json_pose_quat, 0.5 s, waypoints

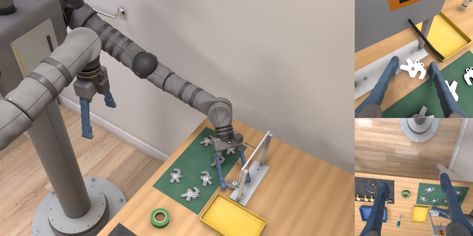R 399 -115 292, 0 0 -100, -7 100 0, 124. L 809 31 21, 47 -52 -72, -78 -62 -6, 74. Camera 879 -654 965, -28 66 -70, 92 40 1
{"right": {"position": [0.399, -0.115, 0.292], "rotation": [0.000, 0.034, -0.999, 0.000], "gripper": 0.124}, "left": {"position": [0.809, 0.031, 0.021], "rotation": [0.137, 0.829, -0.414, 0.349], "gripper": 0.074}}

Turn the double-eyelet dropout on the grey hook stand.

{"left": {"position": [0.808, 0.031, 0.020], "rotation": [0.134, 0.832, -0.409, 0.350], "gripper": 0.061}}
